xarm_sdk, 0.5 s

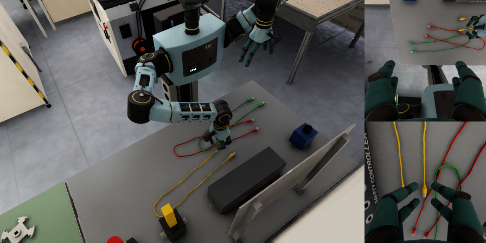R 431 -122 72, 0 0 -100, -99 -16 0, 23, tips 19 -20 131, 19 19 131, -19 19 131, -19 -19 131. L 319 143 366, 0 0 -100, 0 -100 0, 112, tips 19 66 131, 19 -66 131, -19 -66 131, -19 66 131. Base. Camera 846 -512 966, -54 28 -79, 53 84 -6
right.set_servo_cartesian([430.9, -121.6, 72.2, 180.0, -0.1, -81.0])
right.set_gripper_position(177)
right.move_thumb(18.6, -20.1, 130.7)
right.move_index(18.6, 19.4, 130.5)
right.move_middle(-18.6, 19.4, 130.5)
right.move_ring(-18.6, -19.4, 130.5)
left.set_servo_cartesian([318.5, 142.7, 365.9, 180.0, 0.1, 0.1])
left.set_gripper_position(850)
left.move_thumb(18.6, 66.1, 131.0)
left.move_index(18.6, -66.1, 131.1)
left.move_middle(-18.6, -66.1, 131.1)
left.move_ring(-18.6, 66.1, 131.0)
base.move(0.0, 0.0, 0.0)

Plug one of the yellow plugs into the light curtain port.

right.set_servo_cartesian([436.8, -122.0, 39.5, 180.0, 0.0, -78.1])
right.set_gripper_position(203)
right.move_thumb(18.6, -21.0, 131.1)
right.move_index(18.6, 21.8, 131.3)
right.move_middle(-18.6, 21.9, 131.3)
right.move_ring(-18.6, -21.9, 131.3)
left.set_servo_cartesian([318.4, 142.7, 365.9, 180.0, 0.2, 0.1])
base.move(-0.2, 0.1, 0.0)
